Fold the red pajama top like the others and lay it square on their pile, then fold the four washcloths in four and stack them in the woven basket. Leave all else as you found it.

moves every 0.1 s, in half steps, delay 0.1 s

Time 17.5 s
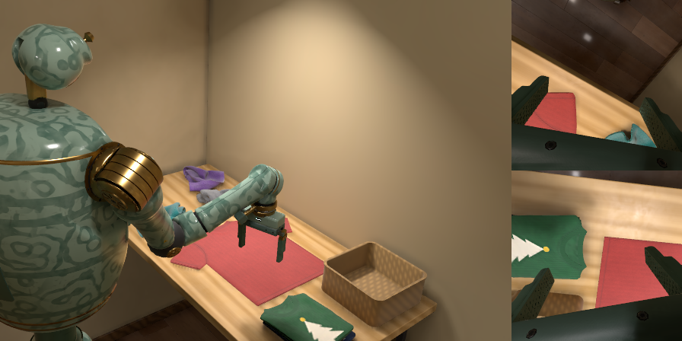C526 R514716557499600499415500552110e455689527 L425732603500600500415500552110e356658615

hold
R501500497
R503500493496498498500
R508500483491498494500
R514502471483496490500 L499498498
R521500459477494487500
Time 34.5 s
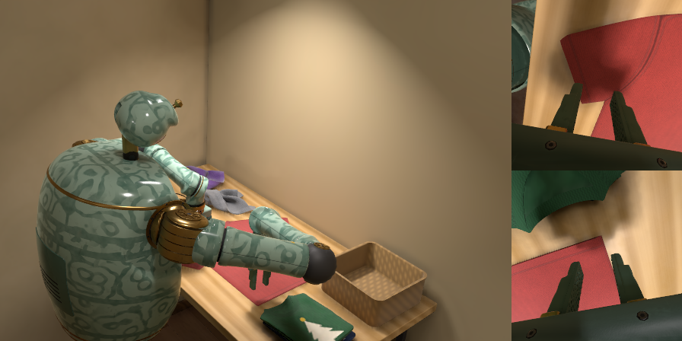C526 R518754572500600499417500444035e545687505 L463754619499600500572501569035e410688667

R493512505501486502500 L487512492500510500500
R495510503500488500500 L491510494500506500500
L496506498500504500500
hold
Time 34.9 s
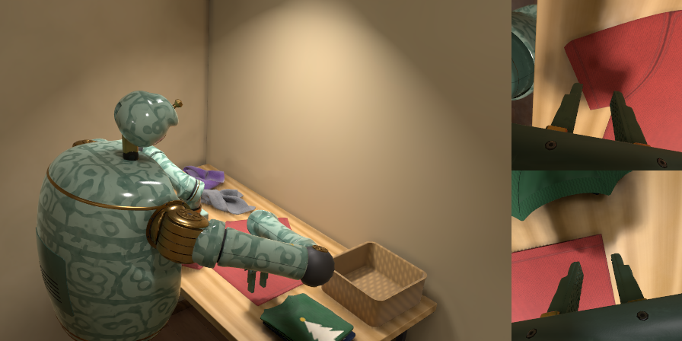C526 R517757573500600500424500436035e544690506 L460757618500600499576500564035e409691667

hold
hold
hold
R504510502 L500510500
R507522503 L500524500
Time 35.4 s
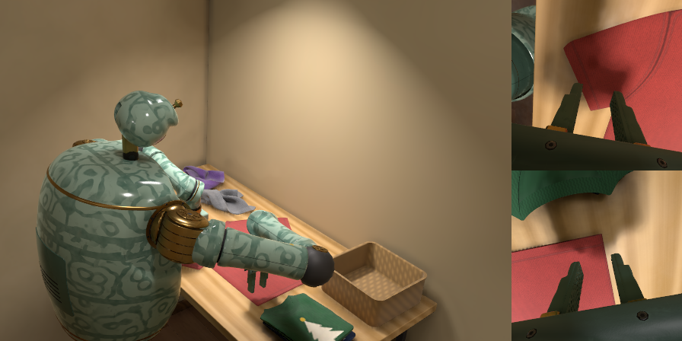C526 R517757573500600500423500436035e544690506 L461757618500600500577500564035e408691667

R509530503 L499532498500498500500
R511532502 L500532500
R511530502 L500530500
R508524502 L500526500502500499500
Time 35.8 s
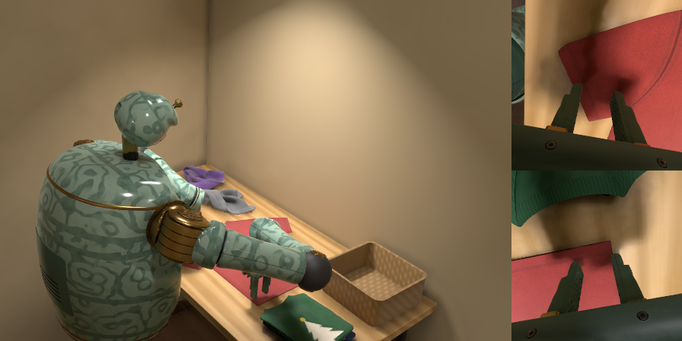C526 R519764573500600499423499436035e543694506 L461764618500600500576501565035e408695666

R504512502 L500514500
hold
R500500500 L497500499
hold
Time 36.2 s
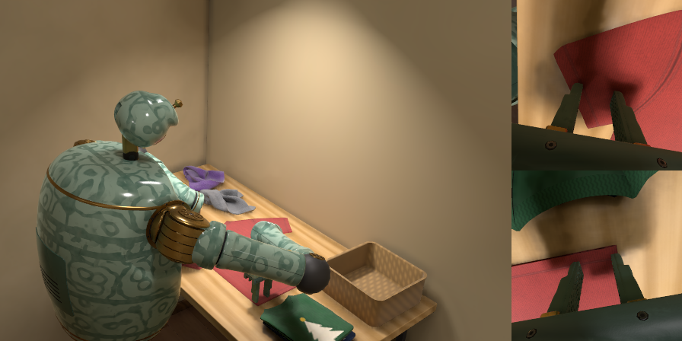C526 R520767574500600500423500436035e542696506 L461767618500600500576500565035e408697665

hold
R499502498 L500500500
R499504498 L500502500
R500504500 L499504498
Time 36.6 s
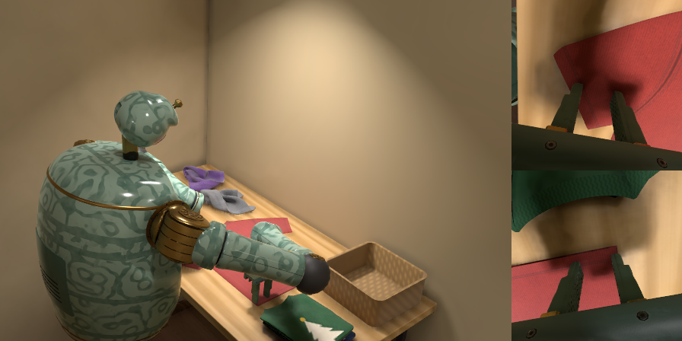C526 R520767574500600500423500436035e542696506 L461767618500600500576500565035e408697665

R498504501 L499504498
R497504499 L500504500
R499504498 L500504500
L500504500
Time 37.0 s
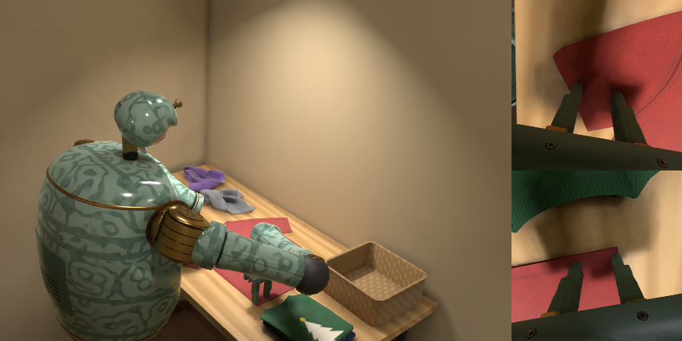C526 R520768574500600500423500436035e542696506 L461768618500600500576500565035e408698665

R499506498500500500500 L500506500
hold
R499504498 L500504500
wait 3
R499504498498500501490 L500504500500500500490
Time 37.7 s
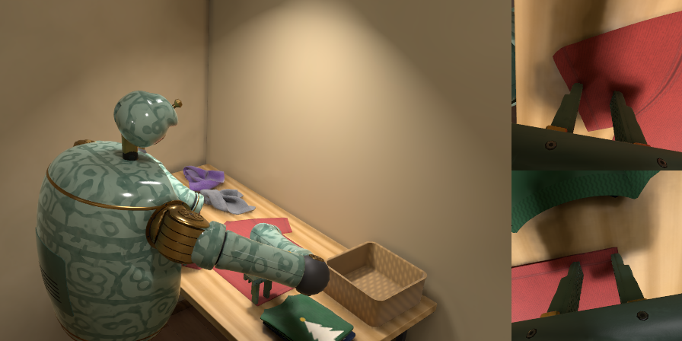C526 R520768574501600500423501436035e542696506 L461768618500600500576500565035e408698665

R499504498498500501490 L500504500500500500490
R499506498501500502490 L500504500500500500490
R499504498501500502490 L500504500500500500490
R499504498498500501492 L500504500500500500491
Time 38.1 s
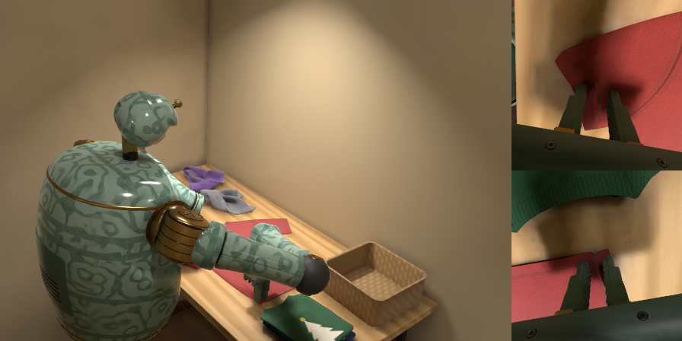C526 R520768574501600501423501436016e542697506 L461768618500600500576500565019e408698665

R499506498498500501492 L500504500500500500492
L500504500501500502495
R499504498
hold
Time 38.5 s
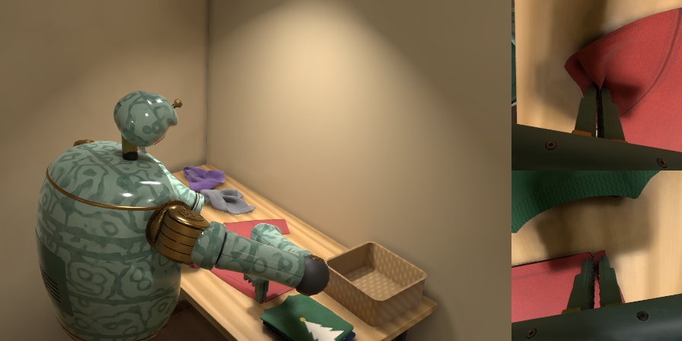C526 R520768574500600500423501436007e542697506 L461768618500600500576500565004e408698664

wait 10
R499506498
hold
R499504498
hold
hold
hold
hold
hold
R500506500
hold
R499504498
L498506501
hold
L498504501
hold
hold
hold
hold
hold
R499506498
L500506500
hold
R500504500 L498504501
hold
